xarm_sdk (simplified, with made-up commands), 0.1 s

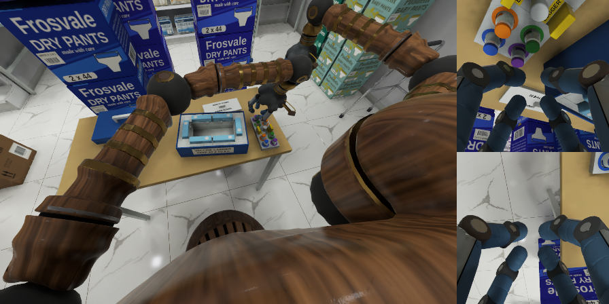R 640 -583 182, 0 0 -100, 84 54 0, 26, tips 0 -23 179, 23 0 178, 0 23 179, -23 0 179. L 569 -370 119, 34 18 -92, -90 34 -27, 33, tips 0 27 179, 26 0 178, 0 -26 179, -26 0 179. Base. Camera 99 -31 677, 47 -18 -87, -36 -93 0
right.set_servo_cartesian([640.1, -583.2, 181.6, -179.9, 0.2, 123.0])
right.set_gripper_position(112)
right.move_thumb(0.0, -22.7, 178.7)
right.move_index(23.1, 0.2, 178.4)
right.move_middle(0.1, 22.7, 178.9)
right.move_ring(-23.4, -0.2, 178.5)
left.set_servo_cartesian([568.6, -370.4, 118.5, -163.8, 16.0, -106.4])
left.set_gripper_position(142)
left.move_thumb(0.0, 26.5, 178.7)
left.move_index(25.6, 0.2, 178.5)
left.move_middle(0.0, -25.7, 178.8)
left.move_ring(-26.1, 0.4, 178.6)
base.move(0.0, 0.0, 0.0)

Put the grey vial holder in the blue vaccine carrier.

right.set_servo_cartesian([615.5, -548.1, 168.4, -179.8, 0.2, 123.5])
right.set_gripper_position(113)
right.move_thumb(0.0, -22.4, 178.7)
right.move_index(23.2, 0.3, 178.4)
right.move_middle(0.1, 22.8, 178.9)
right.move_ring(-23.8, -0.2, 178.5)
left.set_servo_cartesian([589.7, -321.2, 130.3, -166.1, 14.7, -107.0])
left.set_gripper_position(143)
left.move_index(25.1, 0.2, 178.5)
left.move_middle(0.0, -26.3, 178.9)
left.move_ring(-25.9, 0.4, 178.7)
base.move(0.1, 0.0, 0.0)
